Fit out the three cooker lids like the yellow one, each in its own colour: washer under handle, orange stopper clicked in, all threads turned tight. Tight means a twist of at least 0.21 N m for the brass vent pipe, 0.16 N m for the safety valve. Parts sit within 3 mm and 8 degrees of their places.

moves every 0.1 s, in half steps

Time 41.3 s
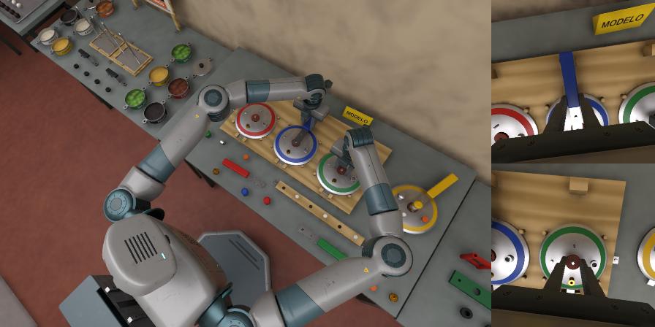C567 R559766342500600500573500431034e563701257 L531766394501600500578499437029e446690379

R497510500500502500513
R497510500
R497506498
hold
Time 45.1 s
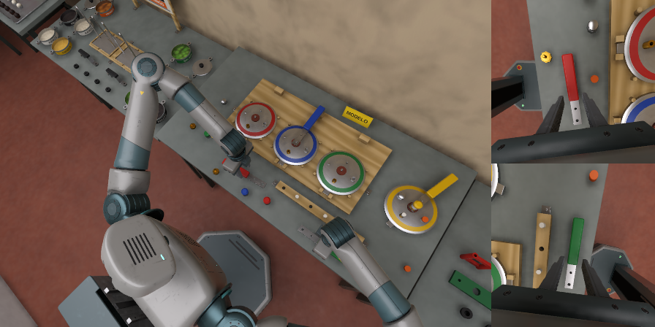C567 R534767274500600500436500423044e570701197 L462767348500600500556500583045e401666396

R496556502e500524507 L499556502
R499550502 L499550502
R497534500 L497534500
R497518498500498500500 L497520498
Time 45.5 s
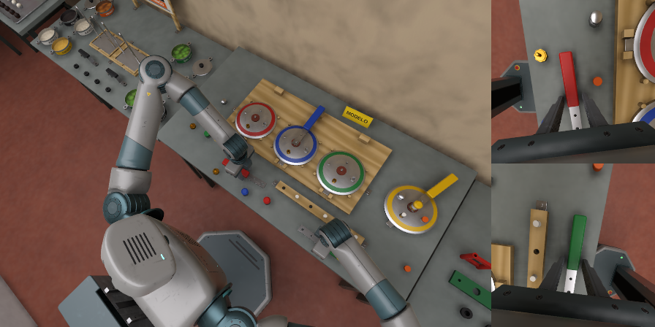C567 R534775274500600500436500423044e570705198 L462775348500600500556500583045e403670397

L497508498
hold
hold
R499500502500500500460 L497498500500500500460
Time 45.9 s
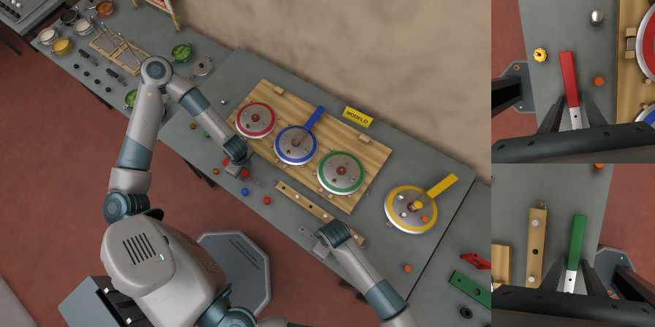C567 R534776274500600500437500422044e570705197 L462776348500600500556500583045e404671398

R497498500500500500460 L497498500500500500460
R497498500500500500468 L497498500500500500460
hold
L498498499
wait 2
R498468499 L498468499
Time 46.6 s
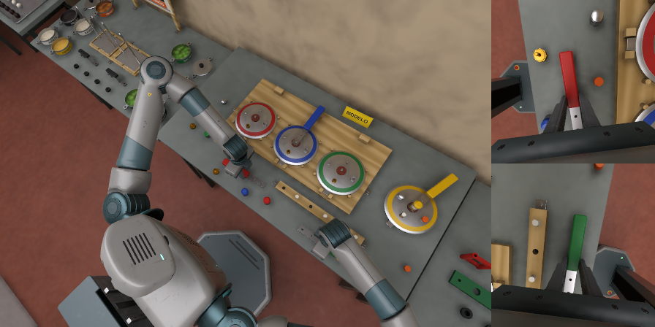C567 R534776274500600500437500422029e570705198 L462776348500600500556500583029e404671398

R499436502 L499434502
R507402515500492500500 L504402518500510500500
R514388532500482500500 L509388536500522500500e454444489
R526398563500466500500e507450562 L521400570500542500500e449462495
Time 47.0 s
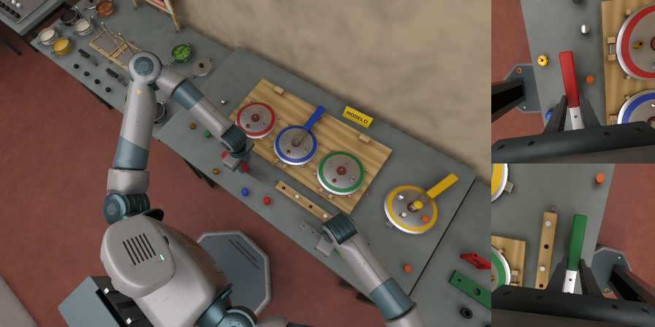C567 R536761277499600500441500419029e571700199 L463761351500600500562500579029e399665397

R538420591498452499500e507460583 L533420598500558500500e454486502
R549452617498440499500e506474605 L542450626500574500500e466514510
R558476632501432498500e502490614 L548474643500584500500e479532515
R563490642501426498500e497498621 L550490654500592500500e494542515
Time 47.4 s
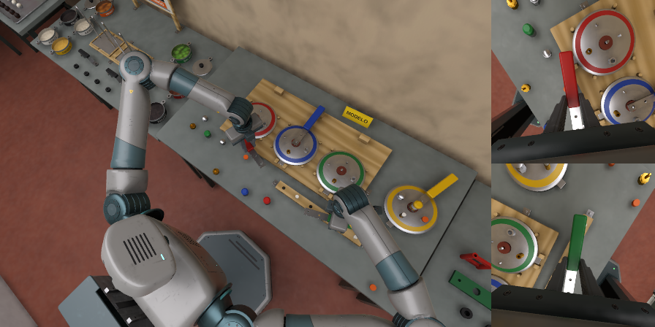C567 R543754293499600499466499406029e572695214 L469753368500600499584500554029e392664397

R565496645501422498500e492502625 L552498658501596498500e509548514
R566498648501420498500e485504630 L552498661503600500500e522544511
R565498650502420497500e479502632 L553500663504600498500e534544507
R566500648502420497500e472502632 L554500662504598498500e549542503
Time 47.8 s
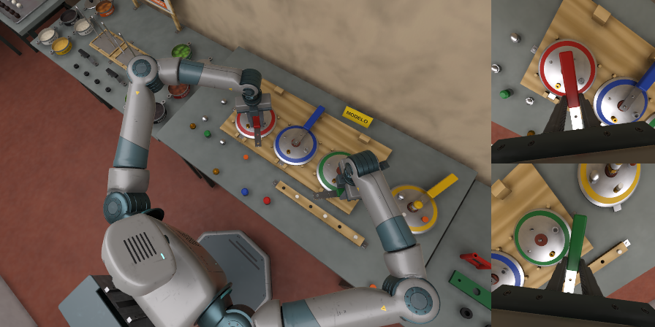C567 R555753319499600499515499401029e570695234 L479753397500600499600500496029e394671400

R567500647502422497500e465500635 L552500658504596498500e560542499
R567500647502422497500 L548500645503588500500
R567498647502422497500 L541500628503580500500
R562498636502428497500 L532502599503562500500
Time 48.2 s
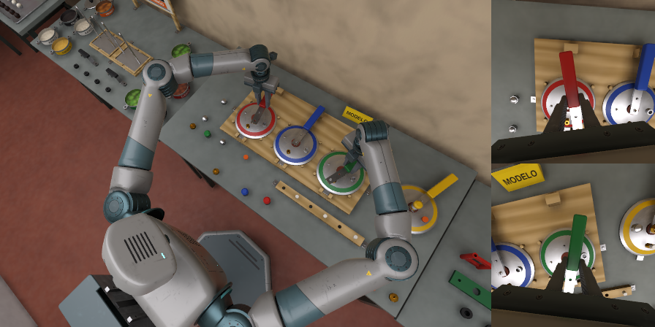C567 R565753343499600499555500416029e563694256 L487753420500600498587499450029e403678399

R554498620502436497500 L525508572504546498500
R541502591502450497500 L515516540
R530506564502464497500 L506520519503514500500
R519514536502478497500 L502520504
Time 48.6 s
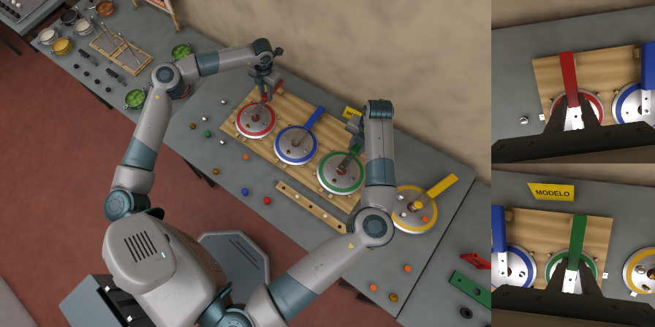C567 R572754358499600499576500434029e553693275 L489756427500600499578499437029e408681398

R511522515 L501518498
R505524504 L501512496
R502520497 L501506496
R500512497
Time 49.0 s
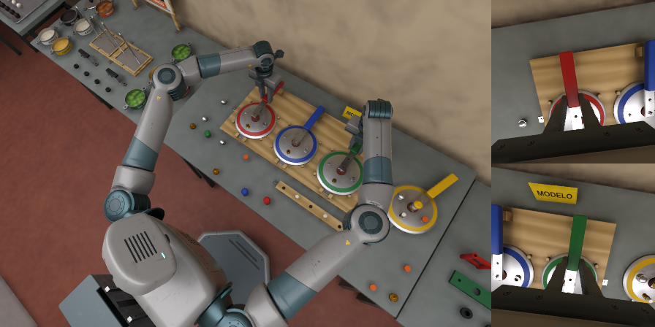C567 R573757360500600500578500437029e551695277 L489758427500600499577500437029e409683399

hold
hold
R500500497
hold
hold
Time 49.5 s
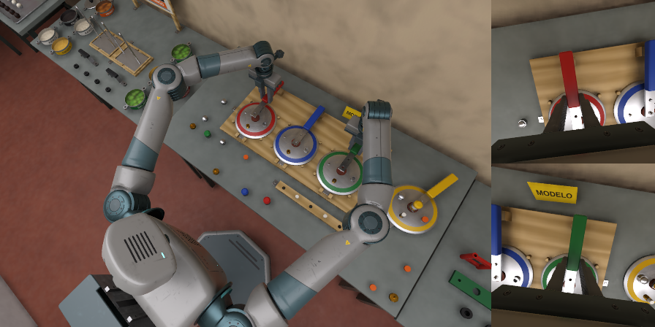C567 R573759360500600500578500437029e551696277 L489759427500600499578500437029e409683399

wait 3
R498496496
R499496494 L501496496
hold
hold
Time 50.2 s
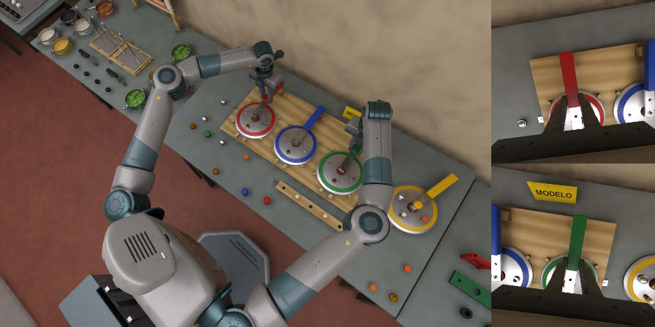C567 R573759360500600500577500437029e552696277 L489759427500600499578500437029e409683399

hold
R498498496
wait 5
R500504497 L498504499
R500510497 L498510499
R500516497 L498516499
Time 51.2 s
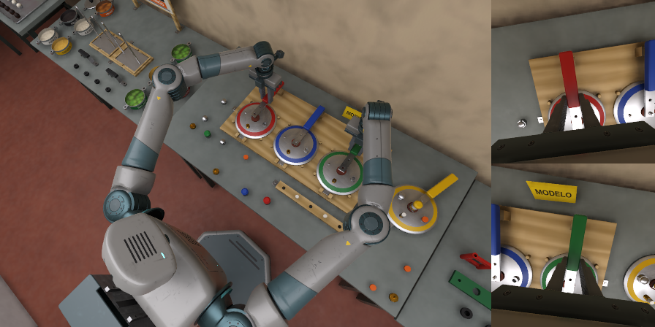C567 R573759359500600500577500437029e552696277 L489759427500600499578500437029e409683399

R500516497 L498518499
R500516497 L498520499
R500518497 L498520499
R500520497 L500520497
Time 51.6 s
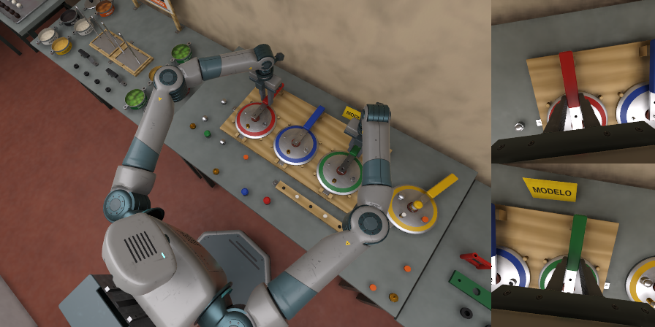C567 R573762360500600500578500437029e552698277 L489762427500600499578500437029e409685399

R498520496 L500520497
R497514498
hold
L498500496501500498500
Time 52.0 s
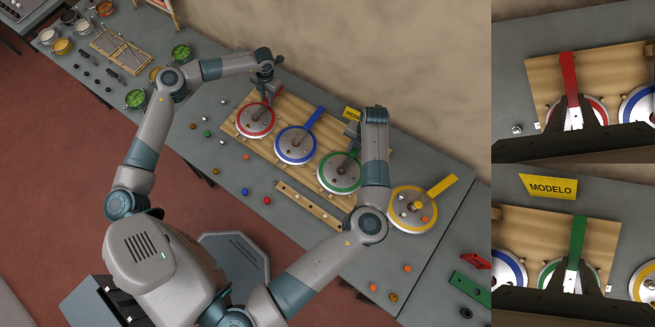C567 R573766360500600500577500437029e552700277 L490766427500600500578500437029e409687399

hold
hold
hold
hold
R500500497500498500510 L500500497500498500510
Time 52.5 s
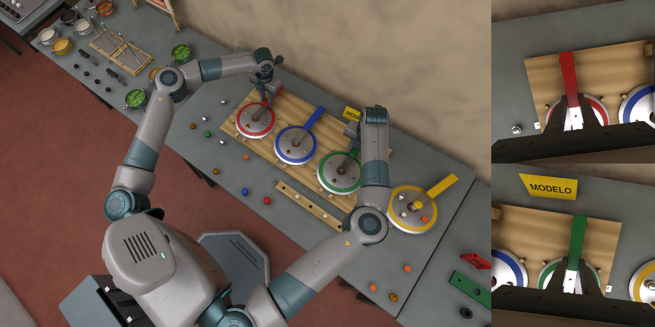C567 R573766360500600500577500437029e552700277 L489766427500600500578500437029e409687399

hold
hold
L498498499500500500500
R498482496 L498482499
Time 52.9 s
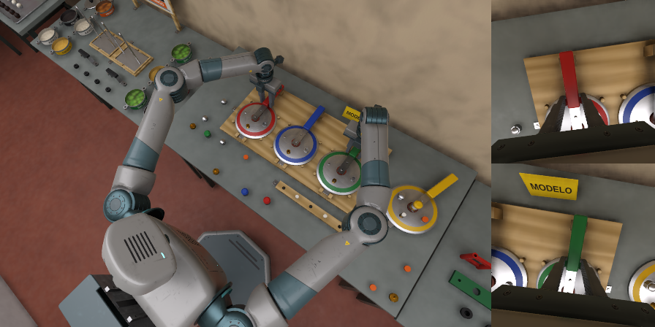C567 R573766360500600500578500437039e552700277 L489766427500600500578500437039e409687399

R498454496 L498454499
R501434488500502500500 L495432489
R505430469 L490428473e491458496
R513446441500504500497 L477442446500500500497
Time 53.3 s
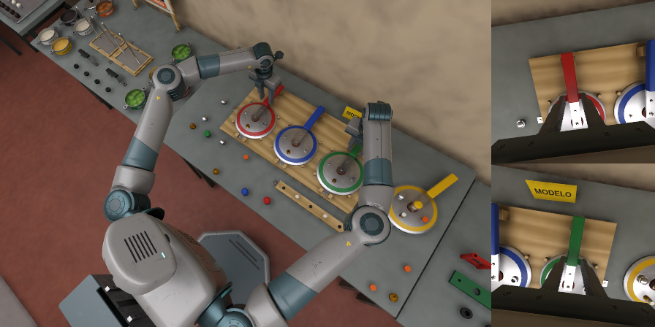C567 R573758359500600500578500437039e552695276 L489758426500600500578499437039e408683399

R522468408502508501500 L465466416
R531486377502510501500 L451484386
R537494352500512500500 L443494363
R541498337500512500500 L435496350e437476506
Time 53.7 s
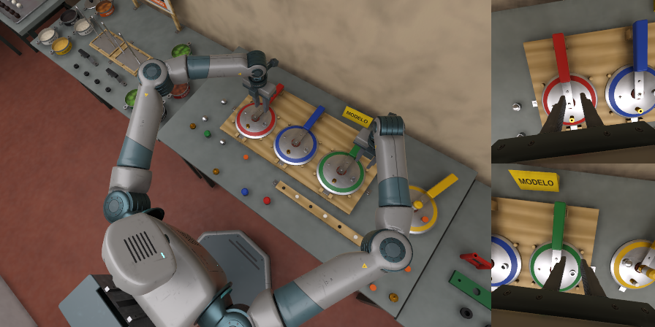C567 R578754342501600500575500433036e562694258 L483754411500600500578500437036e398677400

R541498330499514502500 L433496343
R542498328499514502500 L430498341
R543498327499514502500 L431498339
R543498327499512502500 L434500349
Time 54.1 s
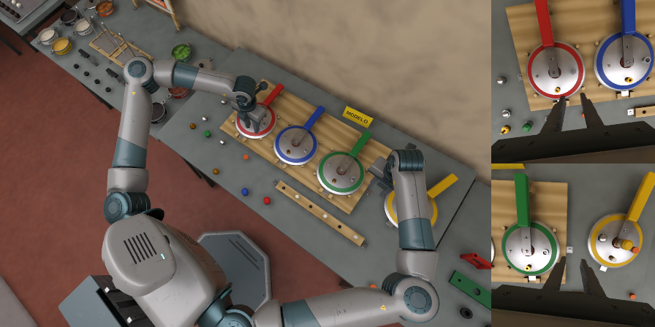C567 R585754315501600500569500428036e570696231 L472754386501600501578500437036e389673401

R542498328499514502500 L440498364e491482496
R542500328499514502500 L451504391
R542500328499514502500 L462514419
R542500328499512502500 L479530450
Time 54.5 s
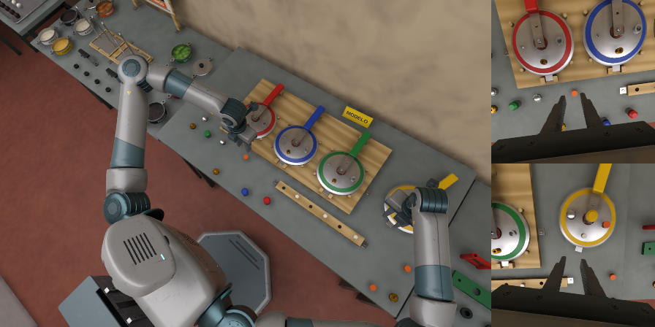C567 R591754291500600501565500424036e571697205 L464754369501600501578500437036e387671400

R543498331499512502500e476500362 L494550481
R538498340498512499500 L504554501
R534496357498512499500 L504544508
R527502384498510499500 L503526507
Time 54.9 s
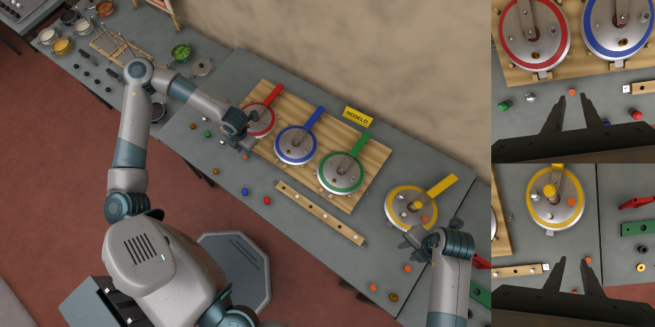C567 R599755261500600501558500419036e567697183 L464762365500600499578500437036e389675401

R520510414 L499512504
R516528447499504502500
R514546478
R514552498
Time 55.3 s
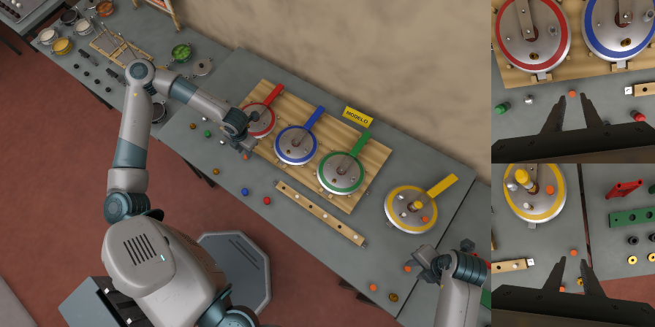C567 R603758250499600500556501417036e564699175 L464764366500600499578500437036e389676401

R511542505
R504524505
hold
R497500500
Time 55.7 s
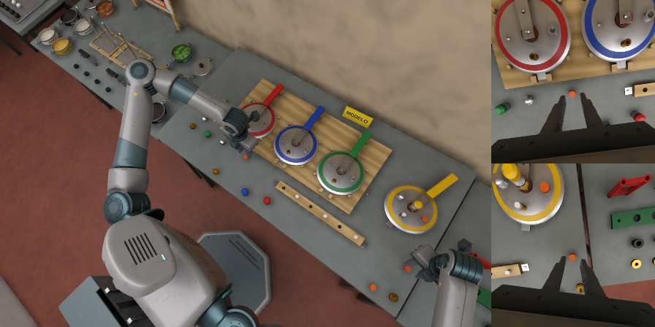C567 R604764251499600500556500417036e564700176 L464764366500600499578500437036e389676401

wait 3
R497498500
R496498502
R496498505 L496500502
hold
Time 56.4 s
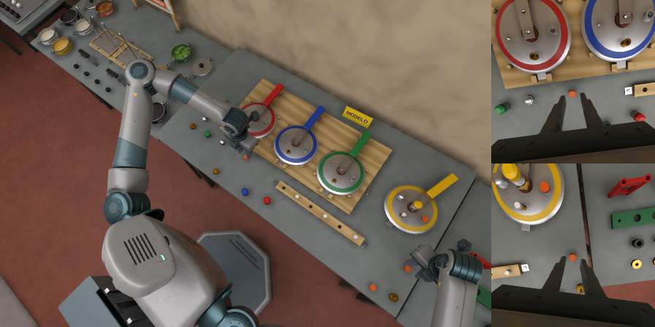C567 R604764251499600500556500417036e565700176 L464764366500600499578500437036e389676401

hold
hold
hold
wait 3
R496520499 L497522500
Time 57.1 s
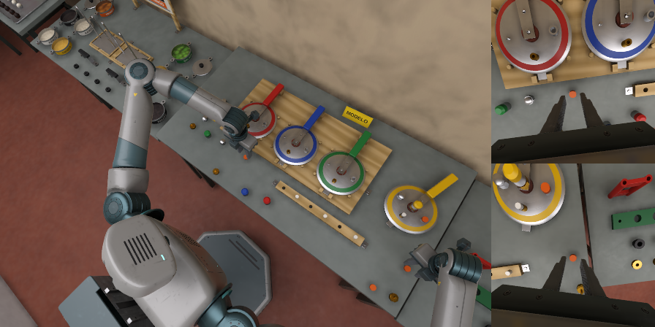C567 R604764251499600500556500417036e565700176 L464764366500600499578500437036e389677401

R494540498 L496542499
R494554498 L496556499e511528505
R496548499 L497550500
R497532500 L497534500
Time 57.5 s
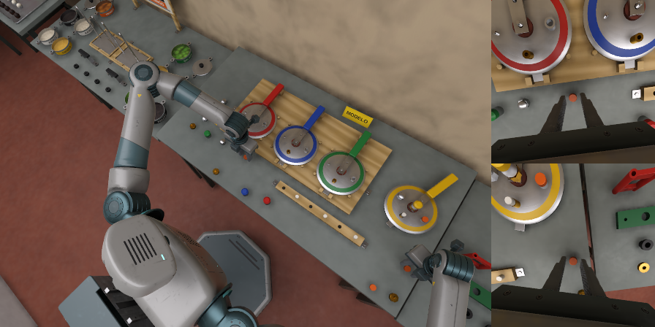C567 R604772251499600500556500417036e564702176 L464772366500600499578500437036e390680402

R497518500 L497520500
R497506500
hold
hold
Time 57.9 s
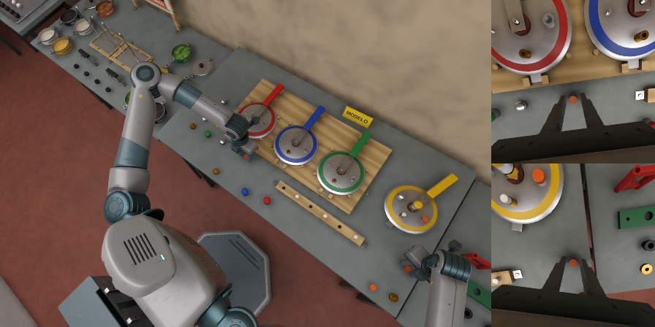C567 R604774251499600500556500417036e564703176 L464774366500600499578500437036e390682402

R497498500501500498464 L498498499500500500464
hold
hold
hold
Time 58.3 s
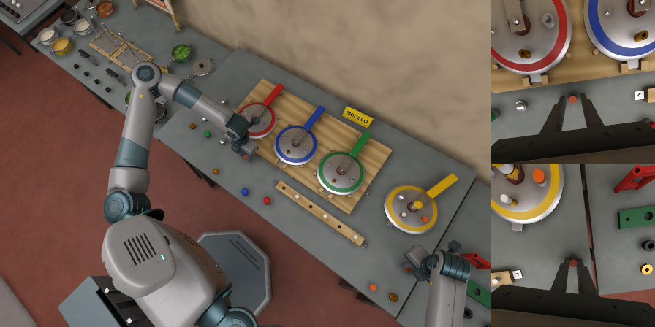C567 R604774251500600500556500417018e564703175 L464774366500600499578500437033e391682402

hold
hold
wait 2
R497466498 L496468499
R496434502 L499436502
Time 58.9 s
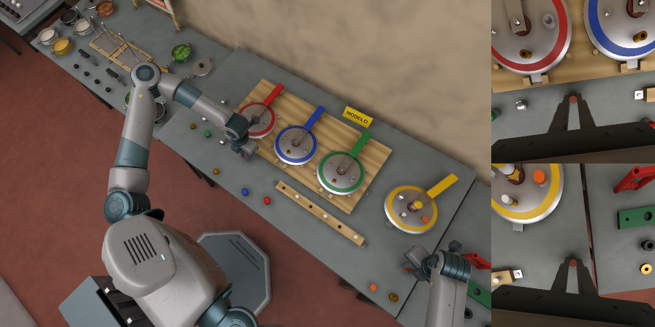C567 R604772251500600500556500417018e564703175 L464772366500600499578500437019e390681402

R491400513 L507402515
R482388532e513464534 L517390532e491446489
R471400561 L533400561500500500500e501454488
R461422588 L551422586e514470491
